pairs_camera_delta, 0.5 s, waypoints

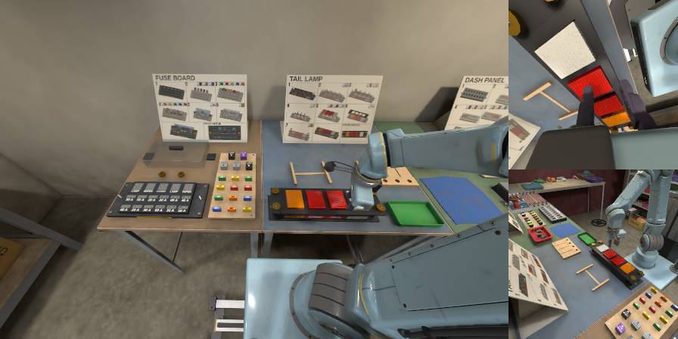R 297 83 544, -1 66 75, -31 71 -63, 35. Base. Camera 575, 0 -66 -76

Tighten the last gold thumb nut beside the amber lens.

position x=+106 y=+6 z=+7 rotation rx=+0.0 ry=-7.3 rz=-9.2 | base forward=+0 left=+0 turn_left=+0.0
